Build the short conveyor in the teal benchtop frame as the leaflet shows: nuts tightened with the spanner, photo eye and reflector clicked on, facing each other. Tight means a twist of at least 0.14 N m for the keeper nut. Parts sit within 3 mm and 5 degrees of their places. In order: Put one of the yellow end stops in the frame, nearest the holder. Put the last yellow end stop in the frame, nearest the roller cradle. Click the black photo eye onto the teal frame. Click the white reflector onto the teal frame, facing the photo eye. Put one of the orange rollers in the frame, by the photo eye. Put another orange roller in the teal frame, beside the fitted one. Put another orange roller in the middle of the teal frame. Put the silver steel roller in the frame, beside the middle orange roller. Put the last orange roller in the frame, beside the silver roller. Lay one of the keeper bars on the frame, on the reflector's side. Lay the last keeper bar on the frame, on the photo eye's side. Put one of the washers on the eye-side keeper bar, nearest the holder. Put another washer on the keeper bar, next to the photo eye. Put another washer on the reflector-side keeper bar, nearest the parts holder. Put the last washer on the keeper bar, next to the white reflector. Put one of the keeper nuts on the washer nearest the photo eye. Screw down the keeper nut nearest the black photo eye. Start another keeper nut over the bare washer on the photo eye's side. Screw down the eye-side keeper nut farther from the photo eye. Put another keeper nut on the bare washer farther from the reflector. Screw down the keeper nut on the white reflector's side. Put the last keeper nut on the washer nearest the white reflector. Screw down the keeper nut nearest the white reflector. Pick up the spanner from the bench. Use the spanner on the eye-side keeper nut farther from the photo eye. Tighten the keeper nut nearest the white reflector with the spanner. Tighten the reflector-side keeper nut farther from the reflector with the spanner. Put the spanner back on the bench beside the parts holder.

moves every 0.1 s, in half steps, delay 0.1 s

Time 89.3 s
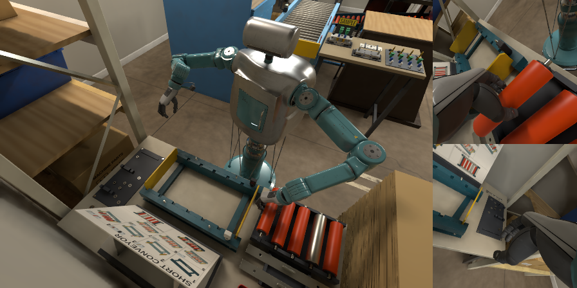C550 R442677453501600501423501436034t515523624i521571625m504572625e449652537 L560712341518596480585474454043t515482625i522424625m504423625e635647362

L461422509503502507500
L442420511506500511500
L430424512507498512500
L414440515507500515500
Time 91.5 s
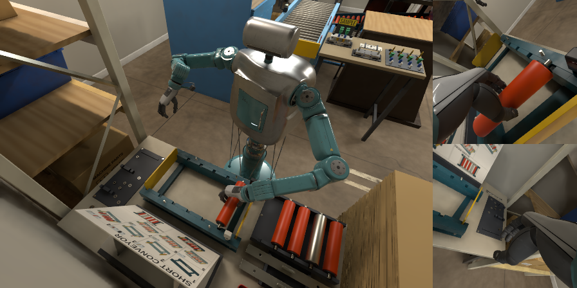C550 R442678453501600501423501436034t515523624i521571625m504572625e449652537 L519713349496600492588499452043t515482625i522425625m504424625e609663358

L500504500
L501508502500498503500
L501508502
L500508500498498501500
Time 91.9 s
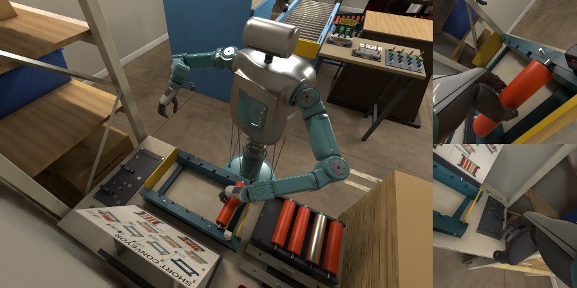C550 R442678453501600501423501436034t515523624i521571625m504572625e449652537 L519714349495600492588500453043t515482625i522425625m504424625e609663358

L500510500
L500510503t505458484i498529491m501516496
L500508500
L500508500
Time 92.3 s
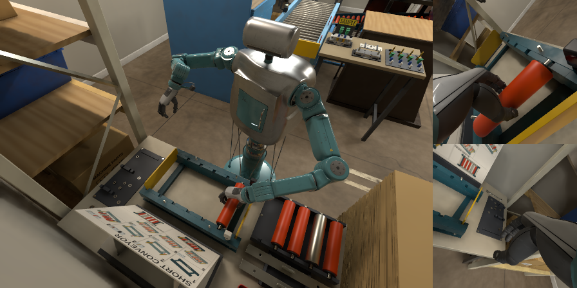C550 R442678453501600501423501436034t515523624i521571625m504572625e449652537 L519717349495599491589500454043t516482625i522424625m504424625e609664358

L500508500
L501508502
L501506502
L500504500
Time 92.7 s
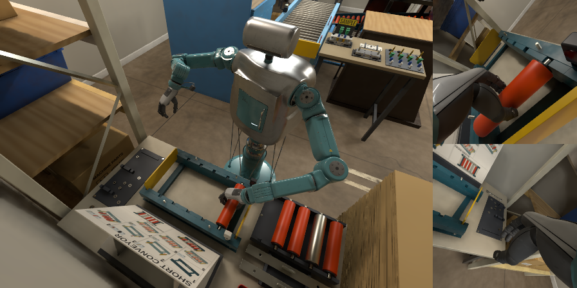C550 R442678453501600501423501436034t515523624i521571625m504572625e449652537 L519719349495599491589500454043t516482624i521424625m505424626e609665359

L500502500
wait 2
L500504500t503471492i499519495m500511497
Lt501493499i500505499m500503499
L500502500t500501500i500499500m500499500
Lt500501500i500498500m500498500
Lt500501500i500498500m500498500
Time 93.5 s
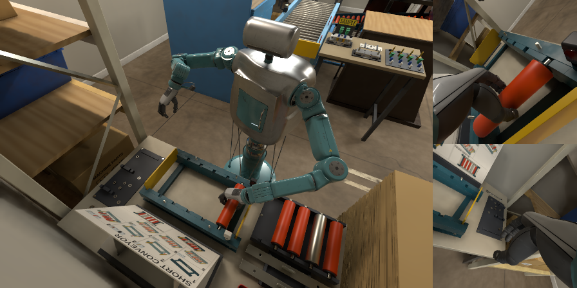C550 R442678453501600501423501436034t515523624i521571625m504572625e449652537 L519719349495599491589500454046t516484624i522424625m505423625e609665359

Lt500501500i500498500m500498500
Lt500507500i500494500m500494500
Lt500508500i500492500m500492500
Lt500505500i500494500m500495500
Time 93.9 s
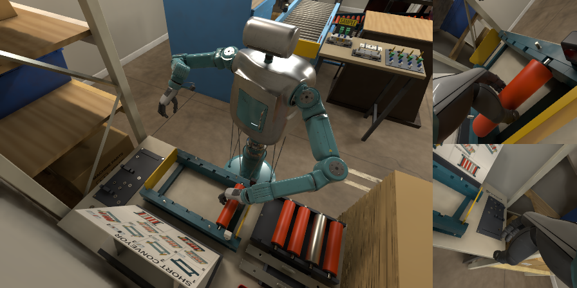C550 R442677453501600501423501436034t515523624i521571625m504572625e449652537 L519720349495599491589500454055t515489624i522419625m505418626e609665359

Li500499500m499499500
L500496500t500499500
L500472500
L500444500
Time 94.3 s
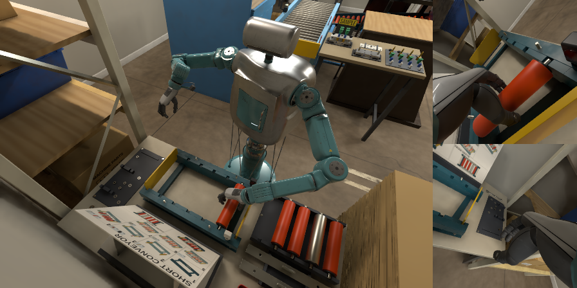C550 R442677453501600501423501436034t515523624i521571625m504572625e449652537 L519719349495599491589500454061t515491624i522416625m504415626e609665359

L504416499
L513402497t500502500i500498500m500498500
L538408490499500496500
L567428482497502490500
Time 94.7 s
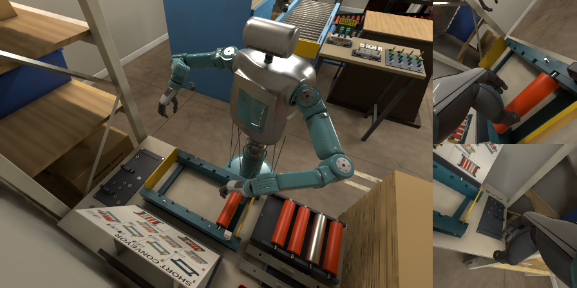C550 R442677453501600501423501436034t515523624i521571625m504572625e449652537 L521701348495599490589500454062t515492624i522415625m504414626e611660357

L590456474496502488500
L601478472496500488500
L605496471494500487500
L603508471494500487500
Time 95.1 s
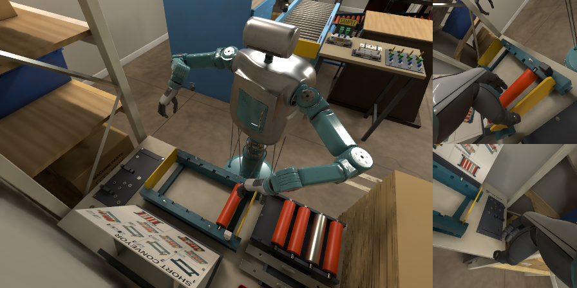C550 R442677453501600501423501436034t515523624i521571625m504572625e449652537 L540693343503599487588491454064t515493624i522414625m504413625e623651358

L598528472496500488500
L597544473496500488500
L592554474494500487500
L586558477493500488500
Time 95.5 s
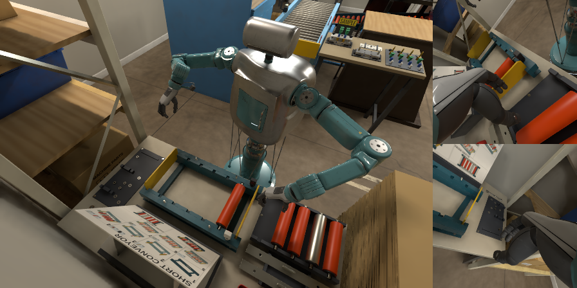C550 R442677453501600501423501436034t515523624i521571625m504572625e449652537 L561699337512598483587482454064t515493624i522414625m504413625e637643363

L572558481495500491500
L554556484497500493500
L529548492
L510536497
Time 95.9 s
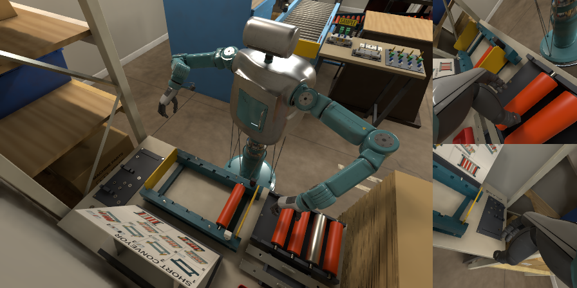C550 R442677453501600501423501436034t515523624i521571625m504572625e449652537 L575711333518596480586475455064t515493624i522414625m504413625e642638366

L500520500
hold
hold
hold
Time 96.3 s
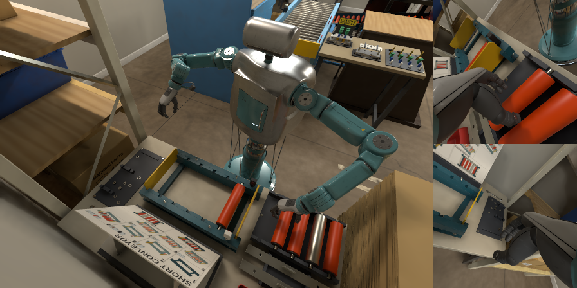C550 R442677453501600501423501436034t515523624i521571625m504572625e449652537 L576715333518596479586475455064t515493624i522414625m504413625e642639366

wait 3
L502518499
L502536499500502500500
L502546499
L500544500t500497500i499503500m500503500
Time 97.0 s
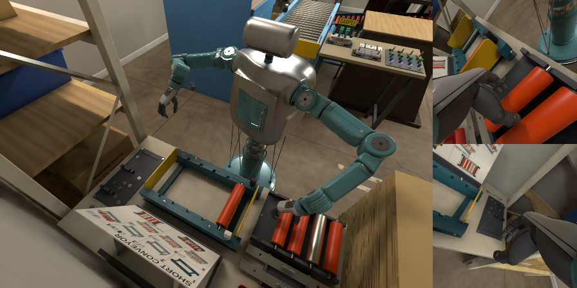C550 R442677453501600501423501436034t515523624i521571625m504572625e449652537 L576720332518596479585474454064t515493624i522414625m504413625e641641365

L500538500t500495500i499505500m500505500
L500528500i500505500m500505500
L500516500t500495500i500505500m500505500
L500506500499500498500t500496500i500505500m500505500
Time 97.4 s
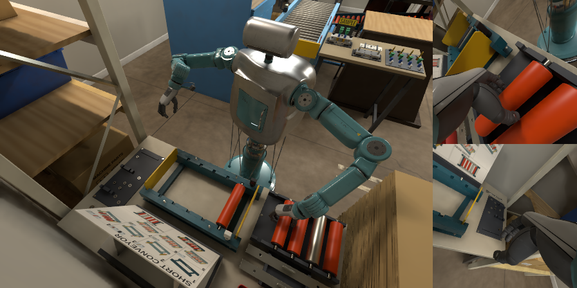C550 R442677453501600501423501436034t515523624i521571625m504572625e449652537 L576727332518596480585475454055t515488624i521419625m504418626e640644365

Lt500496500i500505500m500505500
Lt500496500i501500500m500502500
Lt500496500i500499500m500500499
Lt500501500i500501500m500501500
Lt500486498i499512499m500507499
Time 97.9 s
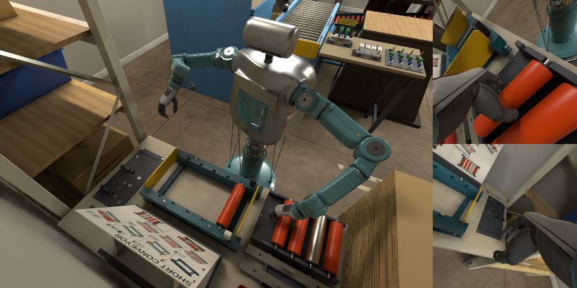C550 R442677453501600501423501436034t515523624i521571625m504572625e449652537 L576727332518596479585474454048t516484625i521420625m504421625e639645365

Lt502470492i499522495m501513497
Lt504459485i499529492m501516495
hold
Lt504459485i499529492m500517495
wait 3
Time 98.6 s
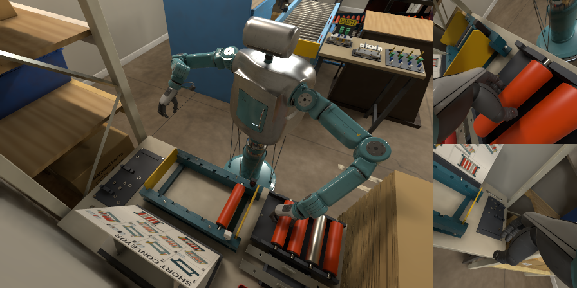C550 R442677453501600501423501436034t515523624i521571625m504572625e449652537 L576727333518596479585474454043t515481624i521423625m504423625e639645365

L500476500
L498450501
L491432502
L478430508501500502500
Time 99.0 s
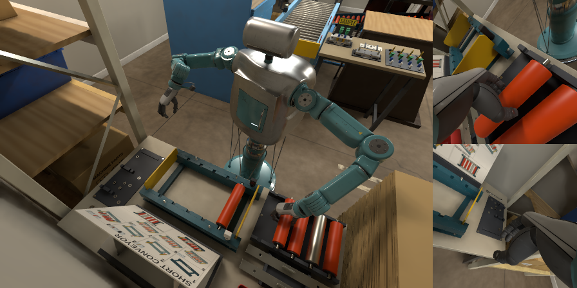C550 R442677453501600501423501436034t515523624i521571625m504572625e449652537 L576721333518596479585474454043t516481624i520423625m504423625e641642365

L454430514504500505500
L434432523505500506500
L420436528505500509500
L413438529505500509500e464522480
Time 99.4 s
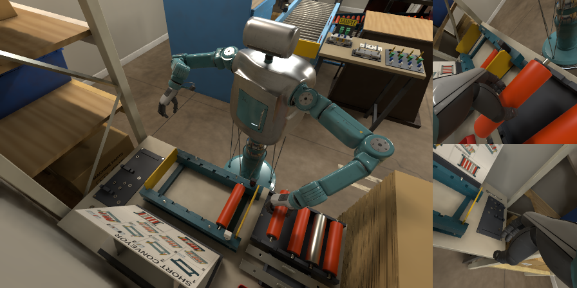C550 R442677453500600501423501436034t515523624i521571625m504572625e449652537 L565707336515597481586478454043t516482624i520424625m504423625e639642364

L411438530505500509500e453522476
L410440532505500509500e444524476
L408450533505500509500e437528476
L403462532505500509500e427528477
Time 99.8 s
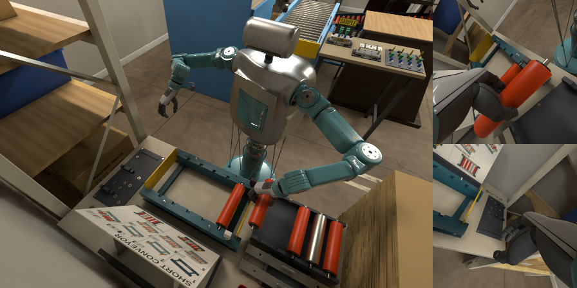C550 R442677453500600501423501436034t515523624i521571625m504572625e449652537 L546695343509598485587485453043t516482624i520424625m503423625e630647360

L400482532505500509500e422530480
L400500535505500509500e419532486
L401520536505500509500e423534493
L404534534505500509500t502459485e425538499
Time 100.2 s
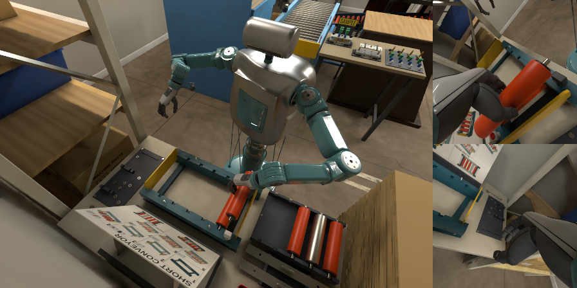C550 R442677453500600501423501436034t515523624i521571625m504572625e449652537 L525693350503599488588492453043t516482624i520424625m503423625e614654356

L408544533505500509500e428536504
L416550529505500509500e435536509
L435554522e450532512
L459558515501500504500e469530512
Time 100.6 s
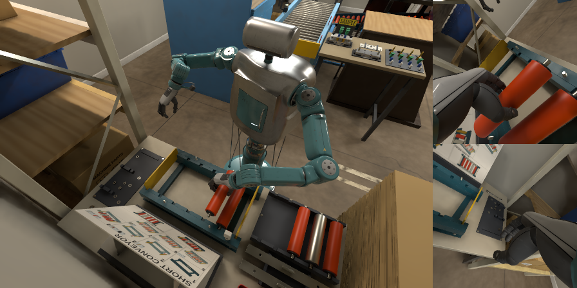C550 R442677453500600501423501436034t515523624i521571625m504572625e449652537 L506703357498600492588498452043t515482624i520424625m503423625e598661356

L479548506e486522508
L494534502
L500516500
hold
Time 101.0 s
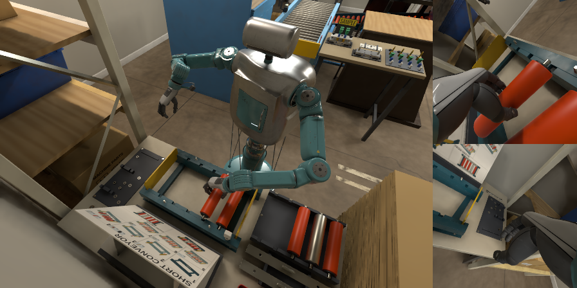C550 R442678453501600501423501436034t515523624i521571625m504572625e449653537 L502713358497600492588499452043t515482624i520424625m503423625e593666358

hold
hold
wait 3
L502500499498500501500
L503504500
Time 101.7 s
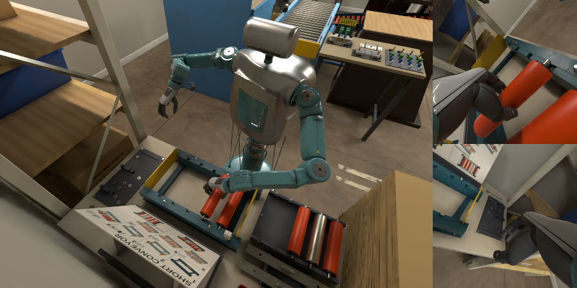C550 R442678453501600501423501436034t515523624i521571625m504572625e449652537 L502713358496600492588500452043t515482624i520424625m503423625e594667358

L503506500497502503500
L501508502
L500508500
L500508500
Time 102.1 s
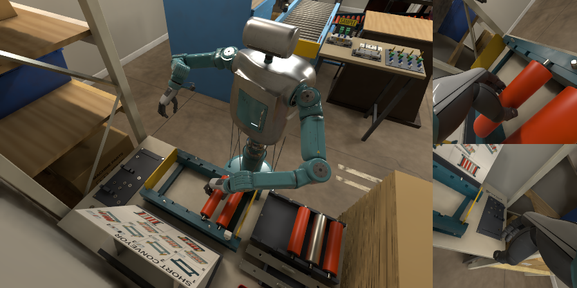C550 R442678453501600501423501436034t515523624i521571625m504572625e449652537 L502715358495599491588500452043t515482624i520424625m503423625e595667359

L500508500
L501510502
L501510502
L500508500
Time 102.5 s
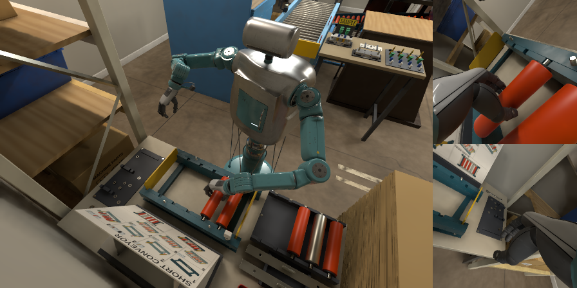C550 R442678453501600501423501436034t515523624i521571625m504572625e449652537 L502718358495599491588500452043t515482624i520424625m503423625e595668359

L500508500
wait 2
L500504500500500500500t501476494i500516497m501509498
L500502500t500498500i500502500m500501500
Lt500501500i500499500m500499500
